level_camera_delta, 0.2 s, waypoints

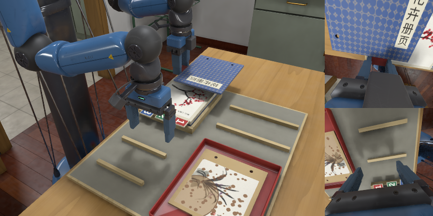R -44 470 546, 1 100 0, -85 1 53, 93. L 45 476 859, 1 100 1, -53 1 -85, 39. Base. Camera 558, -2 60 80, 100 4 0

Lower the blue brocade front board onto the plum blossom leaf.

R467498465499500501500 L463502468499500500490 B500500500
